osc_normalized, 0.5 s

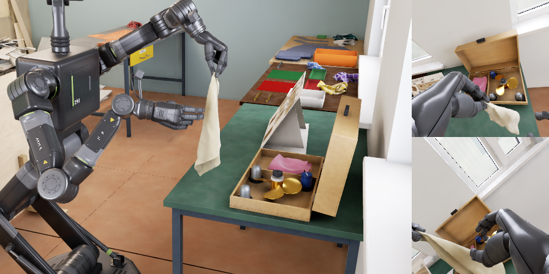R 537 -112 1113, 55 81 -20, 82 -57 0, 35, tips 15 22 125, 23 72 125, 6 72 125, -10 40 66, -21 39 60. L 572 -6 1212, 5 -20 -98, -92 -40 3, 0, tips 16 -43 125, 26 -50 126, 8 -49 125, -10 -43 56, -22 -42 51. Base. Camera 930 -1431 1556, -24 90 -36, 96 27 2

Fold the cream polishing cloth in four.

[-0.022, -0.025, -0.024, -0.027, 0.007, 0.167, 0.29, 0.000, 0.000, 0.000, 0.000, 0.000, 0.000, 0.000, 0.000, 0.000, 0.000, 0.000, 0.000, 0.000, 0.000, 0.000, -0.027, 0.027, -0.006, -0.012, -0.064, -0.354, 1.00, 0.000, 0.000, 0.000, 0.000, 0.000, 0.000, 0.000, 0.000, 0.000, 0.000, 0.000, 0.000, 0.000, 0.000, 0.000, 0.000, 0.000, 0.000]
